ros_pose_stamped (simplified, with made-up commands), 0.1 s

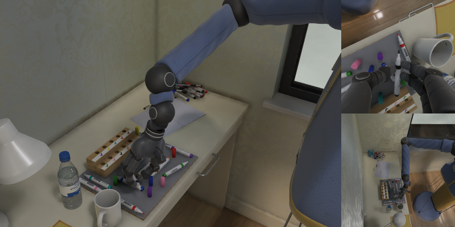R 639 -32 92, 22 22 -95, 50 81 30, 8, tips 0 -16 177, 15 14 178, -15 15 178. Base. Camera 151 670 922, 39 -74 -56, -88 -48 3
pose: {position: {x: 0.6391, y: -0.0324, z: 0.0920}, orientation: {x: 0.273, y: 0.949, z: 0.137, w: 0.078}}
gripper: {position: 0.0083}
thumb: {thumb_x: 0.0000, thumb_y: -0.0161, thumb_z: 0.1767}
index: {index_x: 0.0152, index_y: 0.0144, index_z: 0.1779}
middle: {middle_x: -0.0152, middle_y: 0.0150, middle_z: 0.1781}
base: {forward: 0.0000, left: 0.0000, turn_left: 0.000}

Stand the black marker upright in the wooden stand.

pose: {position: {x: 0.6536, y: -0.0434, z: 0.1149}, orientation: {x: 0.395, y: 0.881, z: 0.240, w: 0.104}}
gripper: {position: 0.0000}
thumb: {thumb_x: 0.0000, thumb_y: -0.0081, thumb_z: 0.1737}
index: {index_x: 0.0152, index_y: 0.0078, index_z: 0.1752}
middle: {middle_x: -0.0152, middle_y: 0.0095, middle_z: 0.1761}
